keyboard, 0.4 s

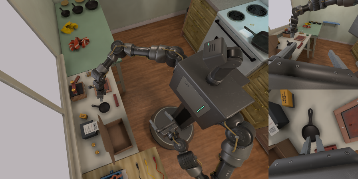R -332 1106 458, -14 96 -25, -10 24 97, 18. L 122 902 236, -51 23 83, 86 13 49, 110. Base. Camera 1220, -4 90 44, 100 4 0

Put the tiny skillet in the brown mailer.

R> a15 f11 i1 q16 j1
